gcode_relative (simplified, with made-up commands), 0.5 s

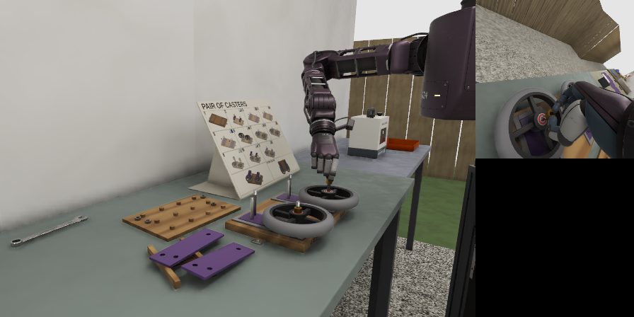R 342 5 87, 0 0 -100, 0 100 0, 4, tips 14 27 90, 15 49 93, 6 37 54, -8 35 49, -18 35 44. Base. Camera 493 803 307, 9 -97 -21, -100 -9 1

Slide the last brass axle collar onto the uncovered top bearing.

G91 G1 X0.1 Y0.2 Z-4.3 A0.0 B0.0 C0.0 S0.1
